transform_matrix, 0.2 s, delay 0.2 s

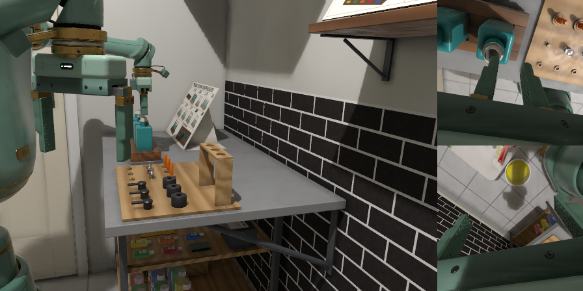R 385 -314 257, -1 -1 -100, -94 34 0, 110. L 347 482 193, 1 1 -100, 26 -97 0, 30. Base. Camera 536 -784 375, 6 97 -23, 100 -6 3
right matrix: -0.342 -0.940 -0.006 0.385 -0.940 0.342 -0.005 -0.314 0.007 0.004 -1.000 0.257; gripper: 0.110
left matrix: 0.967 0.256 0.013 0.347 0.256 -0.967 0.006 0.482 0.014 -0.003 -1.000 0.193; gripper: 0.030
base: 0.000 0.000 0.000

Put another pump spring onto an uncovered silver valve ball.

right matrix: -0.342 -0.940 -0.006 0.385 -0.940 0.342 -0.004 -0.314 0.006 0.004 -1.000 0.257
left matrix: 0.967 0.255 0.012 0.369 0.255 -0.967 -0.002 0.395 0.011 0.005 -1.000 0.137
